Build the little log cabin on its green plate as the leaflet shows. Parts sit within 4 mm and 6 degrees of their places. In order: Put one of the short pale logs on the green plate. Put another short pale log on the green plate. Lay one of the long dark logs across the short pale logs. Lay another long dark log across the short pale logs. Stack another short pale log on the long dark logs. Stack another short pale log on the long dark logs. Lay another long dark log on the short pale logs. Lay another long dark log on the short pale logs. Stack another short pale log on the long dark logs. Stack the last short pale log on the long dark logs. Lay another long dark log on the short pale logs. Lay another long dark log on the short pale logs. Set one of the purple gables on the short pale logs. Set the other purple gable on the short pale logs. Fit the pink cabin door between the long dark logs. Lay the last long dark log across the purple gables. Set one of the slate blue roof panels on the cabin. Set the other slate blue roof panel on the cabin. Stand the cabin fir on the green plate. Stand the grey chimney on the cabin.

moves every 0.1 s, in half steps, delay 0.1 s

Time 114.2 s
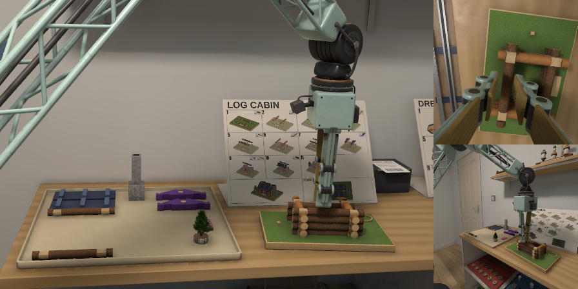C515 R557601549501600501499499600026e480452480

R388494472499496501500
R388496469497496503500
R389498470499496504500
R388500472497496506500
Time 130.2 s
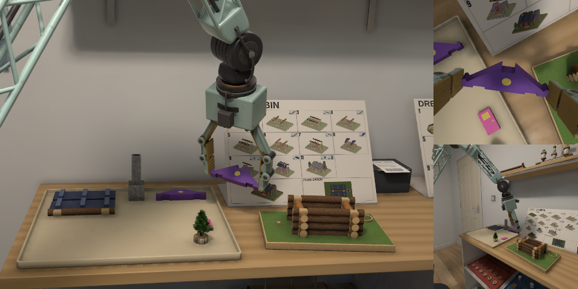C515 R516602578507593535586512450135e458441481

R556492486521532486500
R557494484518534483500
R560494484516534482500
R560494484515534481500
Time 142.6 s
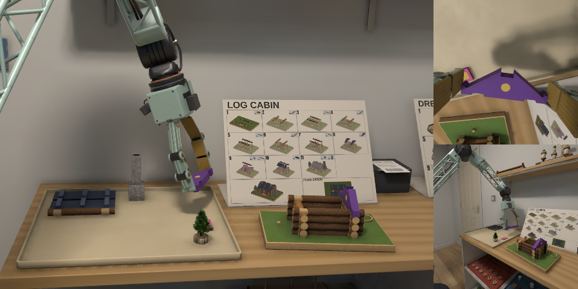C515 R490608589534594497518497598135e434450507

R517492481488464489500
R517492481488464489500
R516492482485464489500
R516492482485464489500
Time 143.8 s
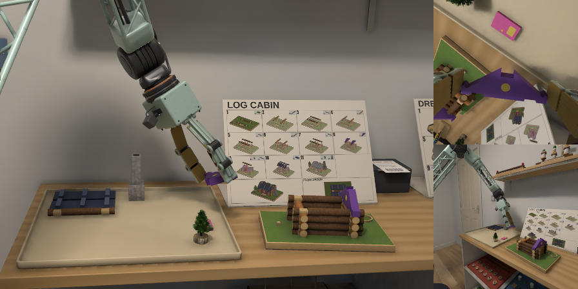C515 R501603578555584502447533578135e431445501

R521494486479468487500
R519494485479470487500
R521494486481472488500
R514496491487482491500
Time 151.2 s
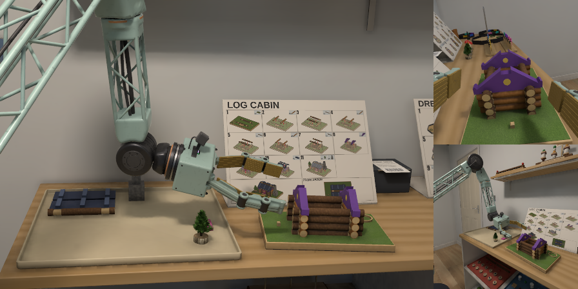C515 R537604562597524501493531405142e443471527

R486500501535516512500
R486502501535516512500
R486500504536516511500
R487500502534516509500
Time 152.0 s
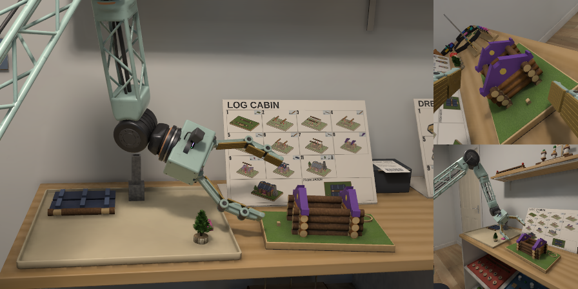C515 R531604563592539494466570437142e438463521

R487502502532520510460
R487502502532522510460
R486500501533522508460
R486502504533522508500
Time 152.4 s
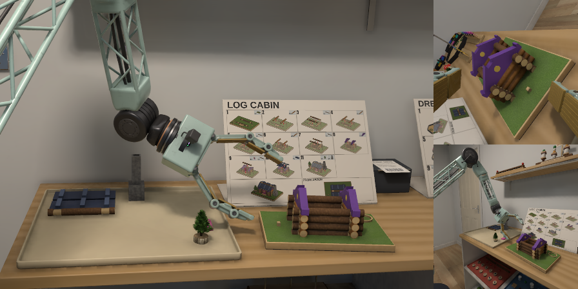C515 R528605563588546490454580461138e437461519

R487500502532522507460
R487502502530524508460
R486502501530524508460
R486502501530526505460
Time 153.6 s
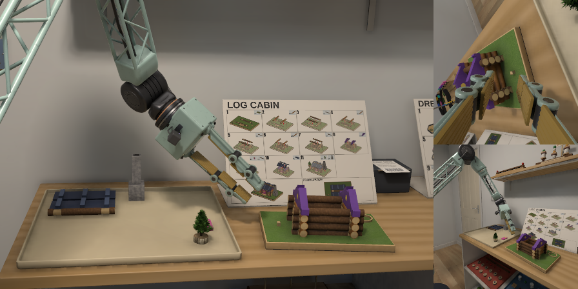C515 R519605564573565480448573545040e436456514

R487502502524530503500
R492500500514518502500
hold
hold
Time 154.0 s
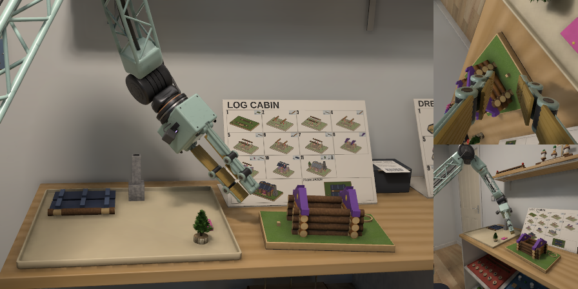C515 R517606565569569477456565562040e436456513

R500500500500500500500
hold
R500502500503502500500
R494502500510512501500
R489502501517526502500
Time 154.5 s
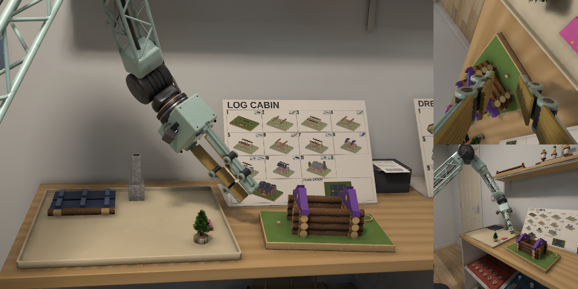C515 R517606565568569477457564564040e436455513

R486500504521532503500
R486502504523534502500
R486502501521534500500
R485502502521534500500
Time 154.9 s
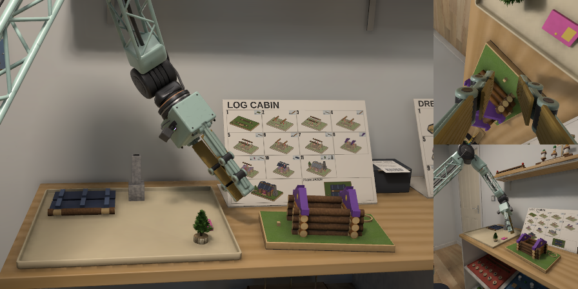C515 R514606565562574473473552581040e437456513

R486502501518536500500
R485500502518536500500
R486504504518536500500
R486502501517536499500
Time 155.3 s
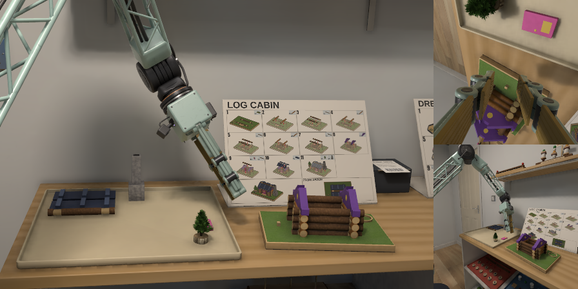C515 R511606566555578469496540592040e438456514

R487502502514536499500
R486502501514536499500
R487502502515538498500
R486502501514538496500
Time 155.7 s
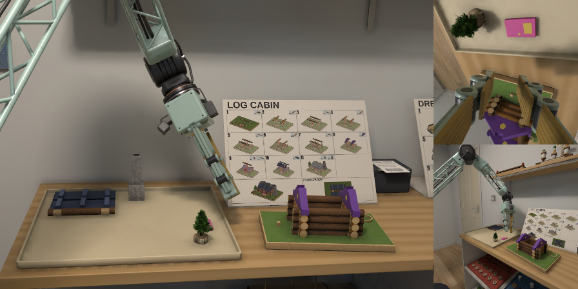C515 R508607566547581464521529593040e440458515

R486502504511538497500
R485502502511538497500
R486504501511538497500
R486504501508538497500
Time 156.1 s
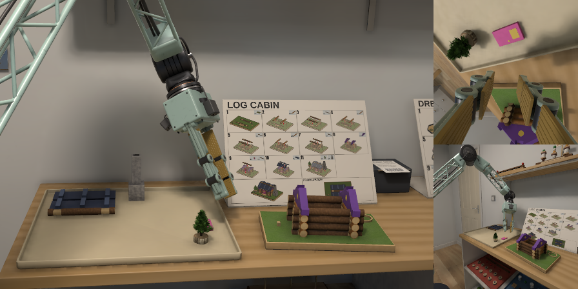C515 R505607567539583460547520586040e442460516

R486504504507540495500
R486504504507540495500
R486504501505538494500
R486504501505538494500
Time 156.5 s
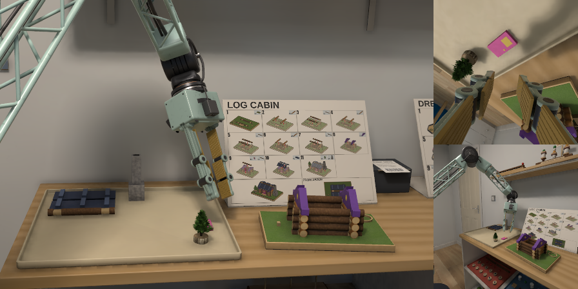C515 R502608567530584455570513570040e444463519

R485506502504540493500
R486504501502540491500
R486508501501540493500
R486510501500538492500
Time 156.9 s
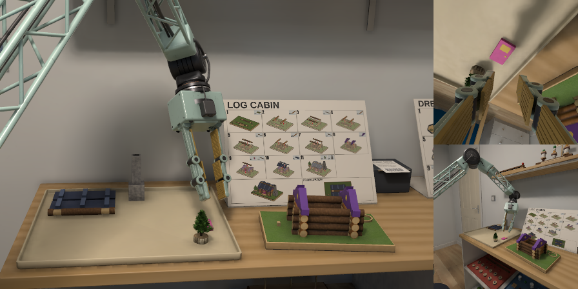C515 R499609567521584450588506548040e447467522

R485514502497538492500
R483518504497536492500
R490524502495528493500
R493524499497516497500
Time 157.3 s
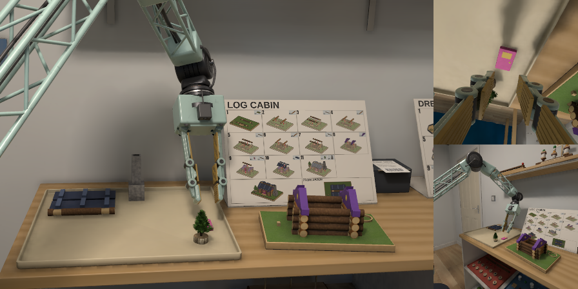C515 R496612568512582444597501523040e450474527

R497520500497508500500
R499512499499504499500
R499506501
R497500500500500500500
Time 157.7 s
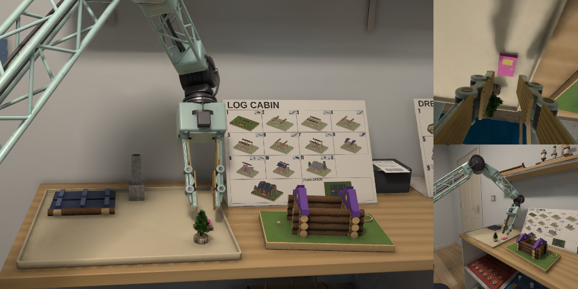C515 R495616568510581442599500517040e451477529

hold
hold
R500516500
R500532500
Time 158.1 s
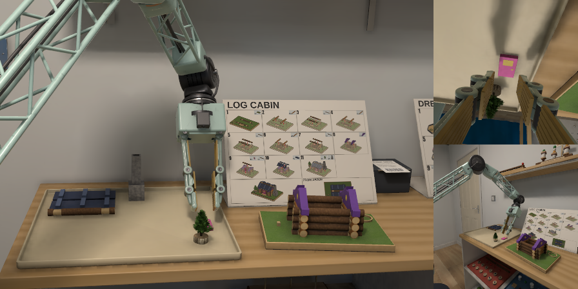C515 R495616568510581442599500517040e451477529

R500542500
R500536500
R500522500
hold
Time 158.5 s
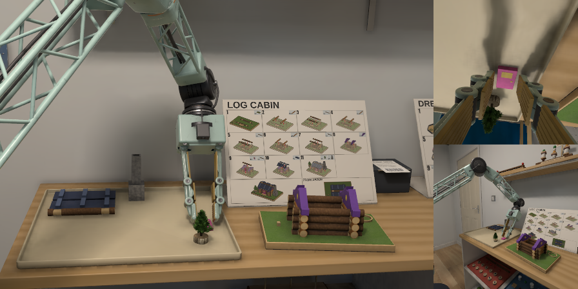C515 R495624568510581441599500517040e452481532

hold
R501498501501500501484
hold
hold
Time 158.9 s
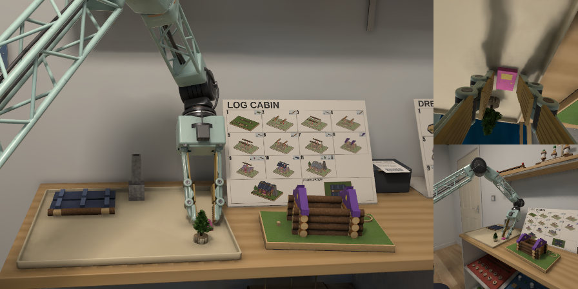C515 R495623568509581442599501517035e452481531

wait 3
R500502500500500500492
hold
hold
R499486499
R499472499500496500500
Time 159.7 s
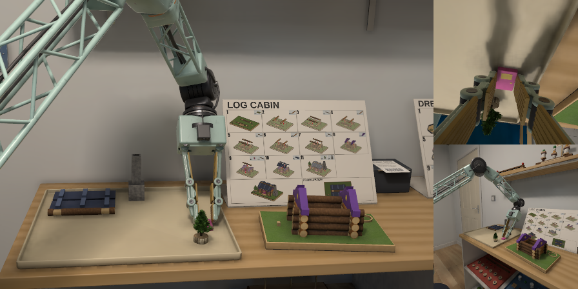C515 R495623568509581442599501517031e452480531

R496474499500482500500
R494492497499470499500
R493502496500462497500
R494500495500460497500
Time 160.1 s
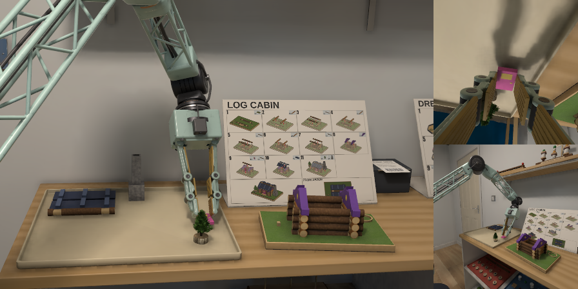C515 R494620567520581444594501534031e446475529

R493498496501458499500
R494502497500458500500
R493500499500460500500
R493500499501460501500
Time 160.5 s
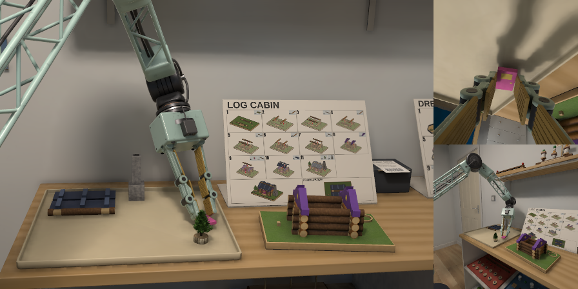C515 R493620566536581453580500561031e438469526

R494498497501460501500
R494498497501460501500
R494500497500460500500
R494500497500462500500
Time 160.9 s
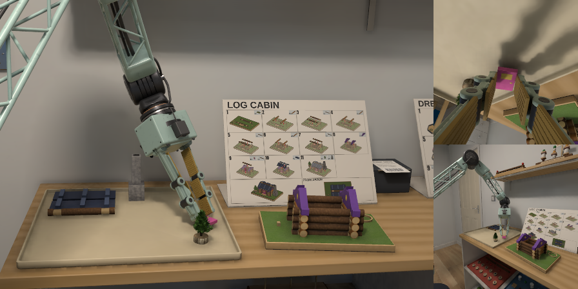C515 R492620566547581465559501581031e432462521

R494502497500462500500
R494502497500464500500
R494514497501474501500
R496520499501486501500
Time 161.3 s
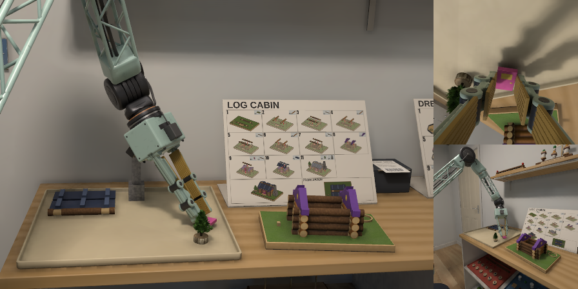C515 R491621565555581478537500593031e428457517

R500518500
R500506500
hold
hold
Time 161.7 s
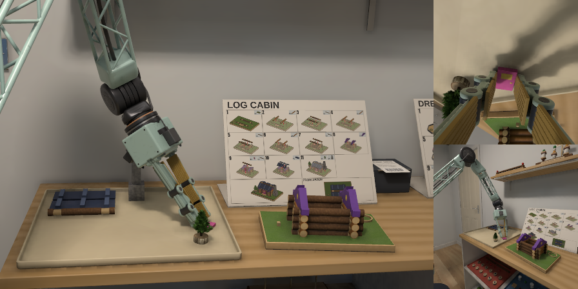C515 R490623565555581479535500594031e428457518

R500500500500500500510
hold
hold
hold
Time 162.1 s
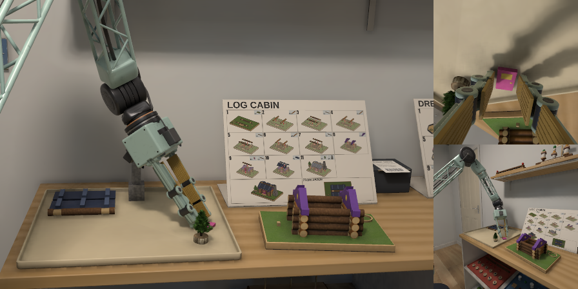C515 R490623565555581479535500594041e428457518

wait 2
R492488503
R483476507499500499500
R483472507497500489500
R490480505490500478500
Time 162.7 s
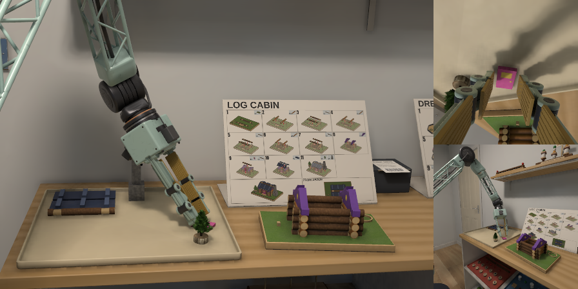C515 R488620566556580479535500594041e425456517

R497488500487500470500
R500490500487500464500
R504490498488500462500
R503492500487500464500
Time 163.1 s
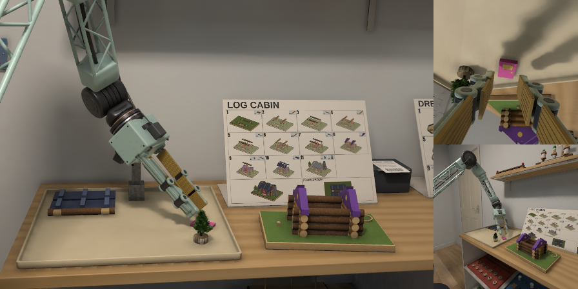C515 R488617566571566474535500594041e418463526

R504496498490500472500
R501500501492500482500
R503500500495500490500
R500502500497500495500
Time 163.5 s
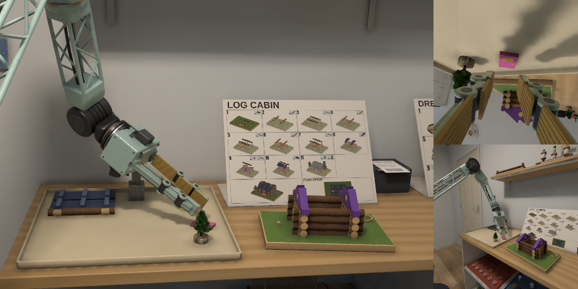C515 R488616566580552470535500594041e415470532

hold
hold
hold
hold
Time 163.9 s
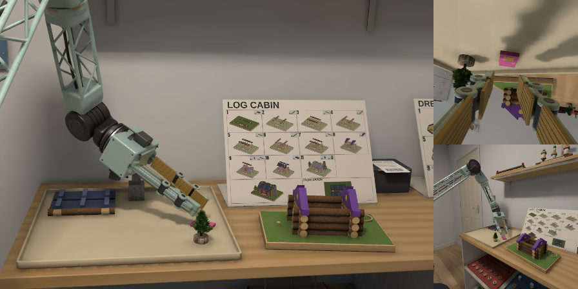C515 R488616566581550470535501594041e414471533

R500516500501502499500
R500532500
R500542500500502500500
R500534500
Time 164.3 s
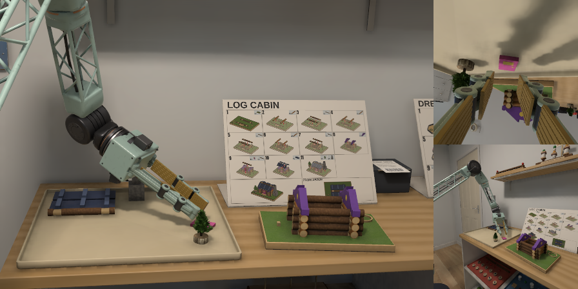C515 R488620566581550469536500593041e415475536

R500522500500500500500
hold
hold
R500500500500500500483
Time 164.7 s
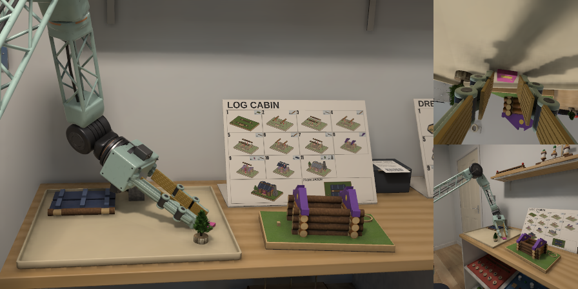C515 R488624566581550469536500593041e415477538

hold
hold
hold
hold
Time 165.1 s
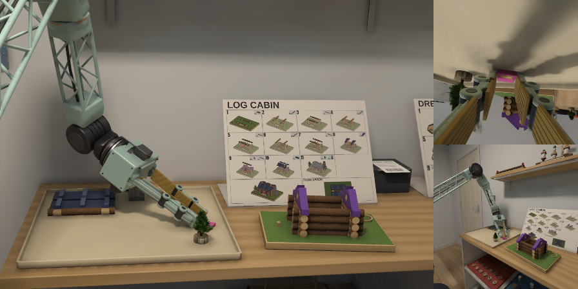C515 R488624566581549468536500593031e415478538

hold
R500482500500500500492
R503460503499498501500
R512440514495492509500
R524432524488486516500
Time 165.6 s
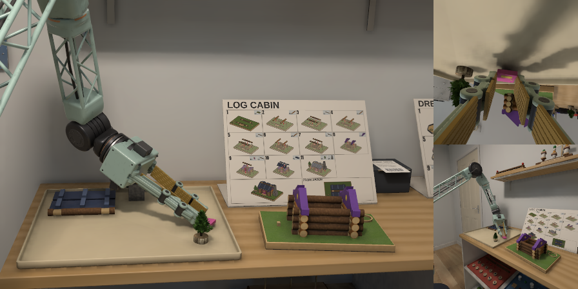C515 R489619567581550469535501594031e415472534

R533442527483482522500
R535460526481478524500
R538476526481476524500
R537480525481476524500
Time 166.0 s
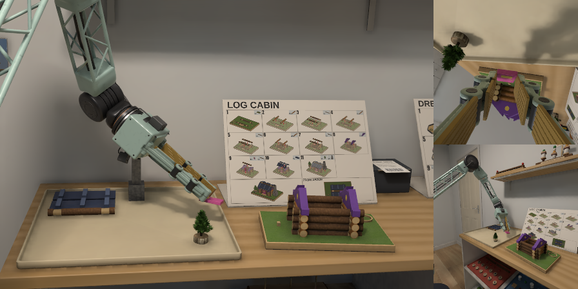C515 R495608572576559473521518596031e421463525

R538484523481476524500
R538484523481476524500
R541486523481474524500
R542488522481476524500
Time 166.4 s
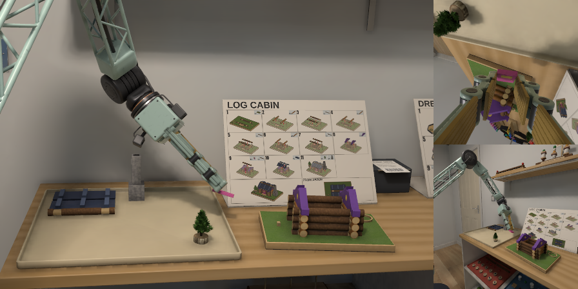C515 R503605577569568475500534594031e429460520

R542492522483476525500
R541492520481476524500
R542492519481476524500
R545494519481476524500
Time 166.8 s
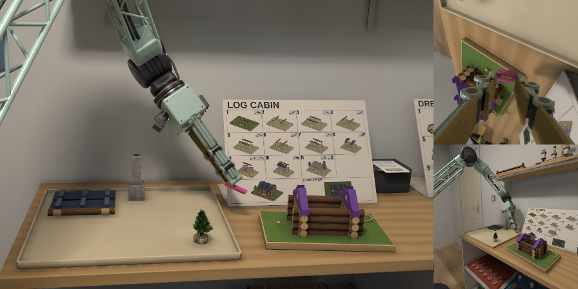C515 R512603582560576476478545587031e437460518

R546496517481476524500
R545496516481474524500
R545498516481476524500
R546498515481476524500
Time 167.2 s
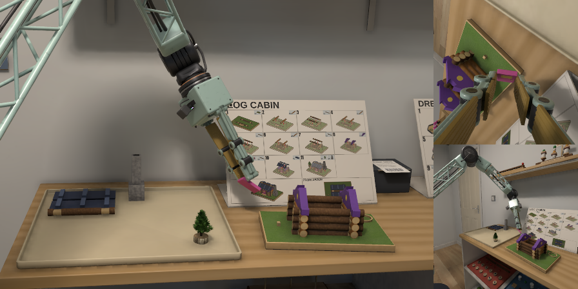C515 R521602585549583474455550574031e446463518

R547500513481476524500
R546500512481476524500
R546502512481476524500
R547504510480476522500
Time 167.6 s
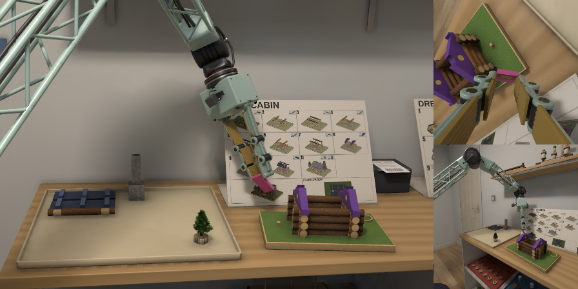C515 R531602588538587469434549557031e456471521

R547504510480476522500
R549504509480476522500
R548506506480476522500
R547506505480476522500
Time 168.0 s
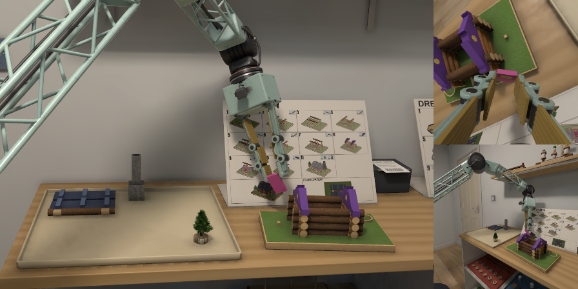C515 R541602590528588463418542538031e467483526

R547508502480476522500
R548510500477476522500
R548512497477476522500
R551514494478476521500
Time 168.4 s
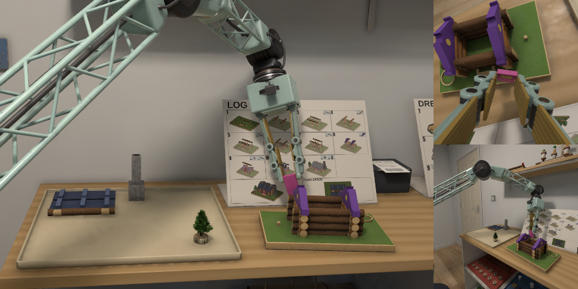C515 R550603591519587454406530517031e477500532

R554518484478478521500
R558526477480478519500
R545528471485486514500
R524522470490492505500
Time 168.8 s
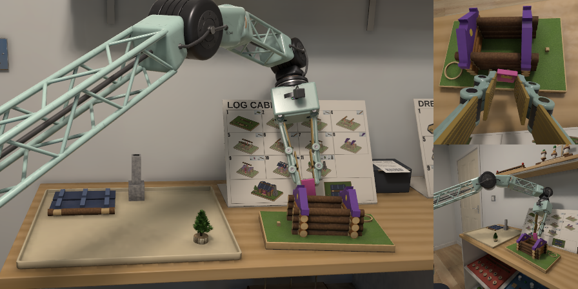C515 R562607587513583446401515499031e487519535

R510512480
R505510488
R503506494
R501502496500500500500
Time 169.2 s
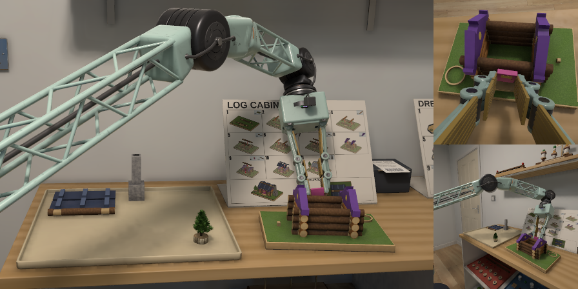C515 R564610583514581444401514496031e487517535

hold
hold
hold
R501504499
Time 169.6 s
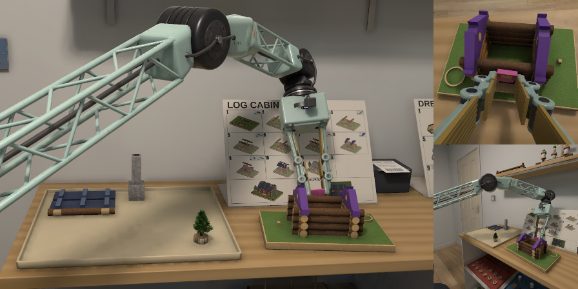C515 R564610583514582444401514496031e488517535

R503508497500500503500
R501512499
R499510499
R497508500
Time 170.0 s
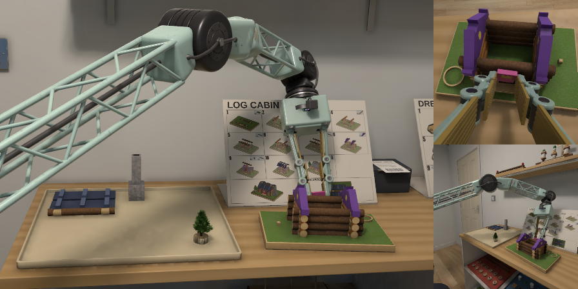C515 R564612583513582444401513497031e488518535

R499504499503500503500
R504504498508502512500
R510504495513502522500
R511510497511502521500
